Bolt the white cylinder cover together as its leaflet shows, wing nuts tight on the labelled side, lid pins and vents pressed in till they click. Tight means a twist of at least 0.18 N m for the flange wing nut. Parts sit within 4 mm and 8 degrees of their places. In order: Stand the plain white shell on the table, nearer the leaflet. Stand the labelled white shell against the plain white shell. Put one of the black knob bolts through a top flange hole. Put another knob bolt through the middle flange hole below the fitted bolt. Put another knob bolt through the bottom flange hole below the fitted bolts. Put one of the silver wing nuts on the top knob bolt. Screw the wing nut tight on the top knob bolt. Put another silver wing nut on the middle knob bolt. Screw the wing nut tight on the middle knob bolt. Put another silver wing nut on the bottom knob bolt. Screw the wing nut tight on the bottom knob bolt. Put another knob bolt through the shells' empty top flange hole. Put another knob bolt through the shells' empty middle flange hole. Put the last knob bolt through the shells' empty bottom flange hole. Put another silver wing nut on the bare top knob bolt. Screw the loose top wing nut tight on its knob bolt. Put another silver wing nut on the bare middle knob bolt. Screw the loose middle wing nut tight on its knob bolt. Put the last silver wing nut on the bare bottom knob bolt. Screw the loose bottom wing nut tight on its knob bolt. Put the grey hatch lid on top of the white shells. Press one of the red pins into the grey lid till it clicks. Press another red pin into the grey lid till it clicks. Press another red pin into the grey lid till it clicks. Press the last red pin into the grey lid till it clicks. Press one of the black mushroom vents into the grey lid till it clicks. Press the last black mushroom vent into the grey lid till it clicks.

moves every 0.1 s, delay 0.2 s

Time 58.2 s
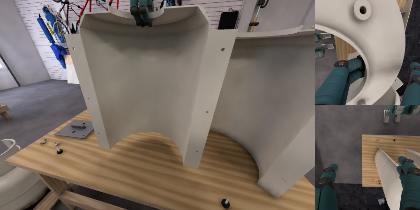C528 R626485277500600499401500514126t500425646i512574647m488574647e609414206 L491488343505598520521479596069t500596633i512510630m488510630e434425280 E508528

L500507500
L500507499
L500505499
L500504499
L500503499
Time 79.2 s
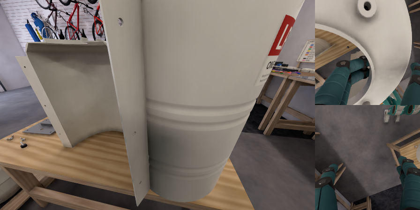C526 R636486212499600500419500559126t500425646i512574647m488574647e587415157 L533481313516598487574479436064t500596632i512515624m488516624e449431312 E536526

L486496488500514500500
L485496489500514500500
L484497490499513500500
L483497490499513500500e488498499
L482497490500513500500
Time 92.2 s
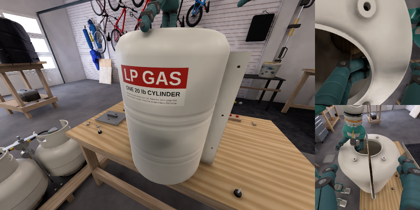C526 R549466326422553533541503591126t500425646i512574647m488574647e582465240 L504497328492598482461481410064t500596632i512515624m488516624e437445319 E536526

L501497501
L501497501e501497499
Le501497499
L500497501
hold
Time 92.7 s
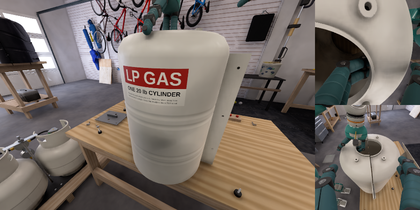C526 R549466326422553533541503591126t500425646i512574647m488574647e582465240 L505498330493598482461481410064t500596632i512515624m488516624e438446319 E536526

hold
hold
L500497500
L500497501
L500498502
L500499501
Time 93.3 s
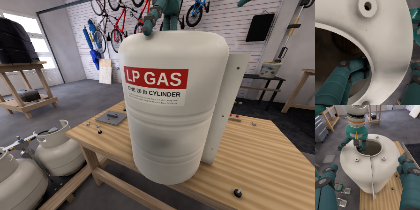C526 R549466326422553533541503591126t500425646i512574647m488574647e582465240 L505498331493598482461481410064t500596632i512515624m488516624e438446319 E536526

L500500501
L500500501
R500500500 L500500500
L500501500
L500500500
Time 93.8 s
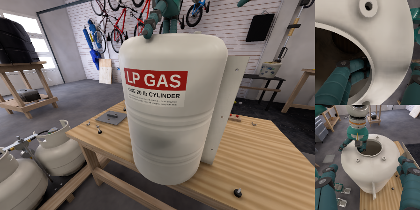C526 R549466326422553533541503591126t500425646i512574647m488574647e582465240 L505500331492598483461481410064t500596632i512515624m488516624e438446319 E536526

L500500500
hold
Lt500499500i500494507m500493507
Li500490510m500488511
Li500487511m500484512
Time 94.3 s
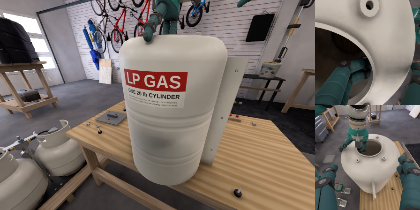C526 R549466326422553533541503591126t500425646i512574647m488574647e582465240 L505501331493598482461481410062t500596632i512517622m488517622e438447319 E536526

L500503500i500497503m500496503
Li500503498m500504497
L500499499i500505496m500507495
L499496499i500504497
L499494500
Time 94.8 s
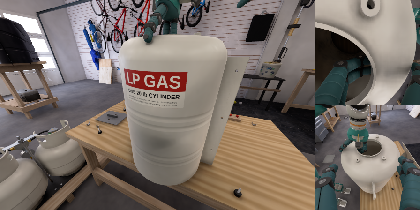C526 R549467326422553533541503591126t500425646i512574647m488574647e582465240 L505501331492598482461480410070t500596632i512509631m488508631e438447320 E536526

L500493500
L500493500m500501499
L501494500i500501499
L501494500i500502497m500503497
L501494499i500503495m500504495
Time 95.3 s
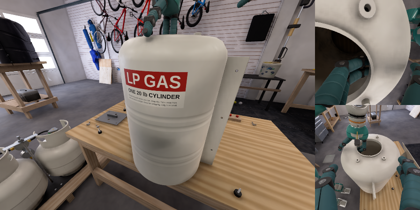C526 R549467326422553533541503591126t500425646i512574647m488574647e582465240 L505499331492598482461480410068t500596632i512511630m488511630e438446319 E536526

L502494499501501500500i500505493m500506493
Li500506491m500508491
Li500507490m500508490
hold
hold
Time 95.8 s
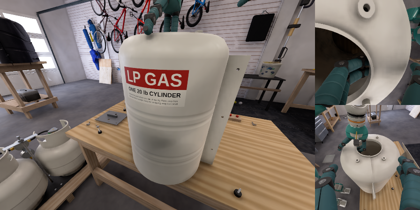C526 R549466326422553533541503591126t500425646i512574647m488574647e582465240 L506498331492598483460481410067t500596632i512512627m488512627e438446319 E536526

L500497500
L501498500
hold
L502499500
L501500501
L500501500
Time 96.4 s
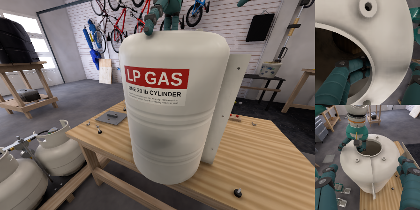C526 R549466326422553533541503591126t500425646i512574647m488574647e582465240 L506498331492598483460481410065t500596632i512513625m488514625e439446319 E536526

L500501500
L500501500
L500500500
L500499500
hold
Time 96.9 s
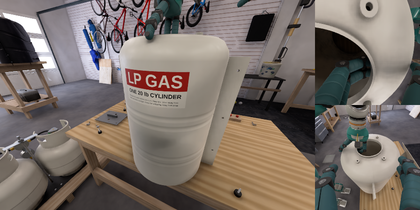C526 R549466326422553533541503591126t500425646i512574647m488574647e582465240 L506500331492598483460481410064t500596632i512514624m488514624e439447319 E536526

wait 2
L500496500
L500494500
L500492500
L500490500
L500491500
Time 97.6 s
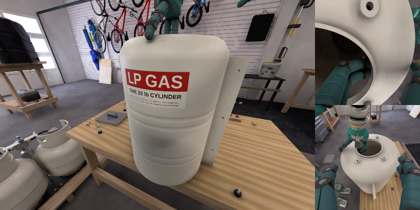C526 R549466326422553533541503591126t500425646i512574647m488574647e582465240 L506500331492598483460481410064t500596632i512514624m488515624e439447319 E536526

hold
L500492500
hold
hold
hold
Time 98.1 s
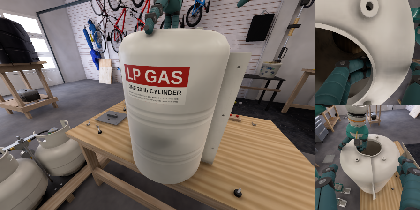C526 R549466326422553533541503591126t500425646i512574647m488574647e582465240 L506497331492598483460481410064t500596632i512514624m488515624e439446319 E536526

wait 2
L500498500
hold
L500499501
L501499501
L501500501
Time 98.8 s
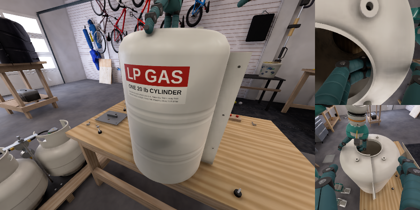C526 R549466326422553533541503591126t500425646i512574647m488574647e582465240 L506497331492598483460481410064t500596632i512514624m488515624e439446319 E536526

L501500500
L500500500
L500500500e500498499
L500501500e500499499
L500501500
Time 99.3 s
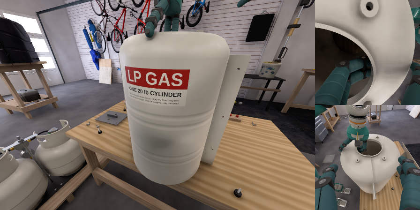C526 R549466326422553533541503591126t500425646i512574647m488574647e582465240 L506499332492598483460482410064t500596632i512514624m488515624e439446319 E536526

hold
L501499501
hold
L500498500
L500498500
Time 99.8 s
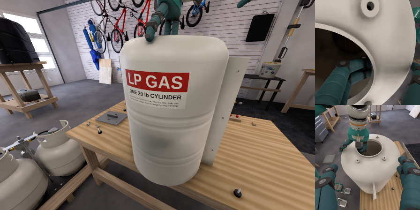C526 R549467326422553533541503591126t500425646i512574647m488574647e582465240 L506501332492598483460482410063t500596632i512515623m488516623e439447319 E536526

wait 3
L500496500
L500495500
L500493500
L500491500
L500490500
L500491500
L500493500
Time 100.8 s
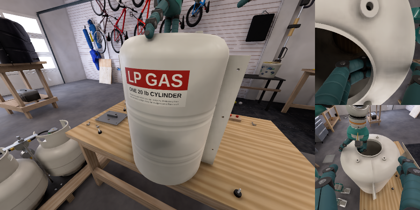C526 R549467326422553533541503591126t500425646i512574647m488574647e582465240 L506499332492598483460482410064t500596632i512515624m488515624e439446319 E536526

L500494500
hold
hold
hold
hold
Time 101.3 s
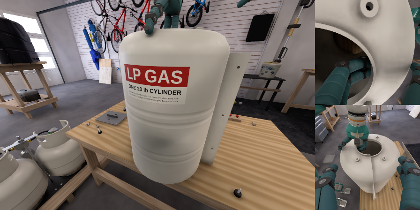C526 R549467326422553533541503591126t500425646i512574647m488574647e582465240 L506497332492598483460482410064t500596632i512515624m488515624e439446319 E536526

L501497501
L502498501
L502500500
L501501500
L501500500
L501500500
L500501500
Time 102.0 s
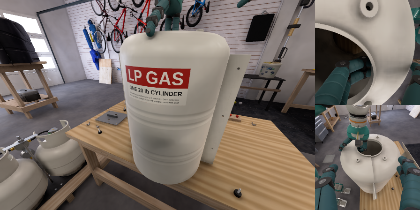C526 R549467326422553533541503591126t500425646i512574647m488574647e582465240 L507499332492598483460482410064t500596632i512515624m488515624e440446319 E536526

L500501500
L500501501
L500500501
L500499500
L500499500
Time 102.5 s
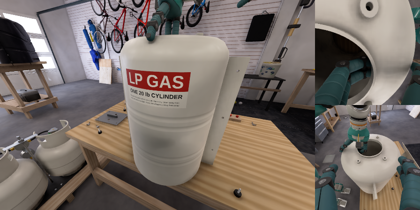C526 R549467326422553533541503591126t500425646i512574647m488574647e582465240 L507500332492598483460482410063t500596632i512515623m488515624e440447319 E536526

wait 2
L500497500
L500496500
L500495500
L500493500
L500491500
L500490500
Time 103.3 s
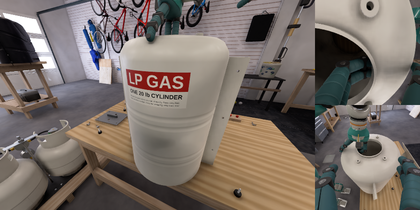C526 R549467326422553533541503591126t500425646i512574647m488574647e582465240 L507500332492598483460481410063t500596632i512515623m488516623e440447319 E536526

L500492500
L500493501
L500494501
L501495500499501500500
hold
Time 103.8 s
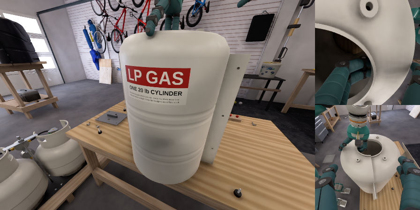C526 R549467326422553533541503591126t500425646i512574647m488574647e582465240 L506498332492598483460482410064t500596632i512515624m488515624e440446319 E536526

hold
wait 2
L500498500
L501499500
L502500501
L502500501
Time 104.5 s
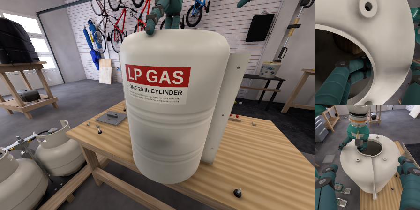C526 R549467326422553533541503591126t500425646i512574647m488574647e582465240 L507498332492598483459481411064t500596632i512514624m488515624e440446319 E536526

L501501501
L500501500
L500501500
L500500500e499498499
L500500500e499498499
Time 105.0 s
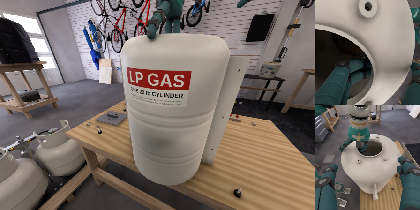C526 R549467326422553533541503591126t500425646i512574647m488574647e582465240 L507500332492598483459481411064t500596632i512514624m488515624e440447319 E536526

L500499500500500500500e500499500
Le500499500
hold
L500497501
Li500494508m500494508
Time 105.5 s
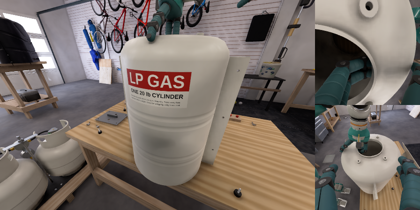C526 R549467326422553533541503591126t500425646i512574647m488574647e582465240 L507500332492598483459481411063t500596632i512515623m488516623e440447319 E536526

Lt500500501i500485512m500485512
Li500484512m500484512
L500504499i500482511m500482511
Li500481509m500481509
Lt500499500i500480508m500480508
Lt500497501i500479507m500479507
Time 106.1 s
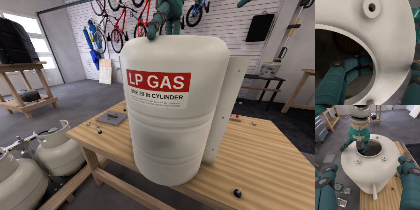C526 R549467326422553533541503591126t500425646i512574647m488574647e582465240 L507500332492598483459481411080t500597632i512499636m488500637e440447319 E536526

Li500484505m500483505
Lt500495502i500490502
Lt500492505m500496501
L500500501t500488509
Lt500488509
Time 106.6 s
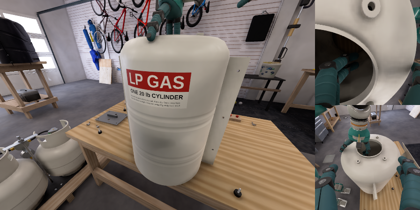C526 R549467326422553533541503591126t500425646i512574647m488574647e582465240 L507501332492598483459481411106t500596632i512472647m488472647e440447320 E536526

Lt500488509
Lt500476513i500478500m500477499
L500499502t500458511i500471500m500471499
L501495502t500454510m500475499
L501491504t500456506i500488499
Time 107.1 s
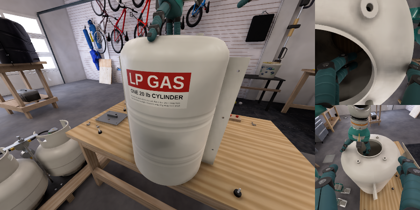C526 R549467326422553533541503591126t500425646i512574647m488574647e582465240 L507500332492598481459480411109t500592636i512466647m488467648e441447320 E536526

L502488504t500461502
L502484504t500469500
L501480502
L500477500t500493500
L499479499t500509502
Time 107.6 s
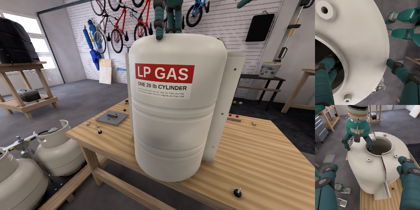C526 R549467326422553533541503591126t500425646i512574647m488574647e582465240 L507493332492598481459480411085t500544644i512442646m488442647e441444319 E536526

L499485500t500519502
L500490501t500519501
hold
Lt500506500
hold
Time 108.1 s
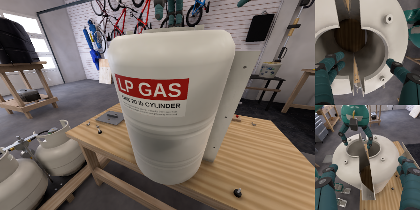C526 R549466326422553533541503591126t500425646i512574647m488574647e582465240 L507483332492598483459481411094t500553646i512442646m488442647e442440317 E536526

hold
hold
hold
hold
hold
